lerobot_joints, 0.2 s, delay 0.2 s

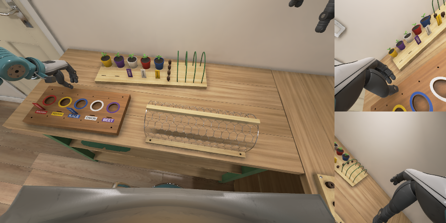R joints 81 47 -29 107 61 -113 35, 502 -308 388, 0 0 -100, 100 0 0, 96, tips 15 -12 123, 21 106 124, 4 106 125. L joints 53 72 -56 99 58 -48 30, 532 408 105, 5 -1 -100, -100 5 -5, 16, tips 15 -31 125, 24 -62 125, 6 -62 126. Torso joints 322. Base. Head 2 58. Camera 132 2 543, 53 1 -85, 3 -100 0
{"right_j1.pos": 81.0, "right_j2.pos": 47.5, "right_j3.pos": -29.1, "right_j4.pos": 107.0, "right_j5.pos": 61.3, "right_j6.pos": -113.3, "right_j7.pos": 35.1, "right_grip.pos": 100, "right_thumb_x.pos": 15.0, "right_thumb_y.pos": -12.0, "right_thumb_z.pos": 123.1, "right_index_x.pos": 21.2, "right_index_y.pos": 105.6, "right_index_z.pos": 124.2, "right_middle_x.pos": 4.0, "right_middle_y.pos": 106.3, "right_middle_z.pos": 125.3, "left_j1.pos": 52.7, "left_j2.pos": 71.7, "left_j3.pos": -56.1, "left_j4.pos": 99.5, "left_j5.pos": 57.8, "left_j6.pos": -47.6, "left_j7.pos": 29.5, "left_grip.pos": 16, "left_thumb_x.pos": 15.0, "left_thumb_y.pos": -31.4, "left_thumb_z.pos": 124.8, "left_index_x.pos": 23.6, "left_index_y.pos": -62.0, "left_index_z.pos": 125.4, "left_middle_x.pos": 6.2, "left_middle_y.pos": -62.0, "left_middle_z.pos": 125.5, "t1.pos": 322.1, "forward.pos": 0.0, "left.pos": 0.0, "turn_left.pos": 0.0, "pan.pos": 1.5, "tilt.pos": 58.1}

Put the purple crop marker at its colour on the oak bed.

{"right_j1.pos": 81.0, "right_j2.pos": 47.5, "right_j3.pos": -29.0, "right_j4.pos": 107.0, "right_j5.pos": 61.4, "right_j6.pos": -113.2, "right_j7.pos": 35.1, "right_grip.pos": 100, "right_thumb_x.pos": 15.0, "right_thumb_y.pos": -12.0, "right_thumb_z.pos": 123.1, "right_index_x.pos": 21.2, "right_index_y.pos": 105.6, "right_index_z.pos": 124.3, "right_middle_x.pos": 4.0, "right_middle_y.pos": 106.3, "right_middle_z.pos": 125.3, "left_j1.pos": 59.1, "left_j2.pos": 54.0, "left_j3.pos": -56.7, "left_j4.pos": 93.4, "left_j5.pos": 48.4, "left_j6.pos": -59.3, "left_j7.pos": 35.0, "left_grip.pos": 17, "left_thumb_x.pos": 15.1, "left_thumb_y.pos": -30.8, "left_thumb_z.pos": 124.8, "left_index_x.pos": 23.6, "left_index_y.pos": -62.1, "left_index_z.pos": 125.4, "left_middle_x.pos": 6.1, "left_middle_y.pos": -62.1, "left_middle_z.pos": 125.5, "t1.pos": 322.1, "forward.pos": 0.0, "left.pos": 0.0, "turn_left.pos": 0.0, "pan.pos": 1.5, "tilt.pos": 58.1}
